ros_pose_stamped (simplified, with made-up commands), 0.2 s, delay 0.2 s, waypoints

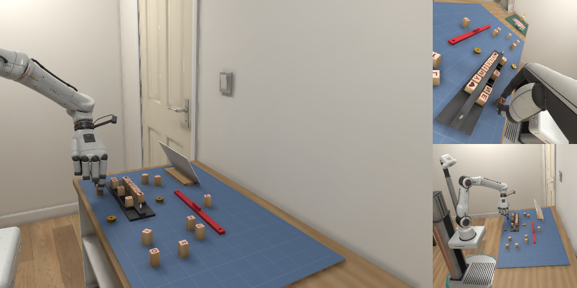R 426 230 50, 0 0 -100, 9 -100 0, 4, tips 21 47 176, 23 83 178, 9 61 101, -14 57 90, -30 56 81. Base. Camera 344 -891 489, 41 87 -26, 91 -42 3
pose: {position: {x: 0.4255, y: 0.2297, z: 0.0496}, orientation: {x: 0.999, y: 0.047, z: 0.000, w: 0.002}}
gripper: {position: 0.0037}
thumb: {thumb_x: 0.0214, thumb_y: 0.0468, thumb_z: 0.1763}
index: {index_x: 0.0227, index_y: 0.0829, index_z: 0.1778}
middle: {middle_x: 0.0090, middle_y: 0.0607, middle_z: 0.1009}
ring: {ring_x: -0.0138, ring_y: 0.0571, ring_z: 0.0895}
little: {little_x: -0.0296, little_y: 0.0556, little_z: 0.0811}
base: {forward: 0.0000, left: 0.0000, turn_left: 0.000}

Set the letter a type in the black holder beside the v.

pose: {position: {x: 0.4257, y: 0.2295, z: 0.0544}, orientation: {x: 0.999, y: 0.047, z: 0.000, w: 0.002}}
gripper: {position: 0.0000}
thumb: {thumb_x: 0.0229, thumb_y: 0.0579, thumb_z: 0.1733}
index: {index_x: 0.0244, index_y: 0.0721, index_z: 0.1745}
middle: {middle_x: 0.0090, middle_y: 0.0611, middle_z: 0.0971}
ring: {ring_x: -0.0138, ring_y: 0.0576, ring_z: 0.0855}
little: {little_x: -0.0288, little_y: 0.0565, little_z: 0.0781}
base: {forward: -0.0005, left: 0.0005, turn_left: 0.000}
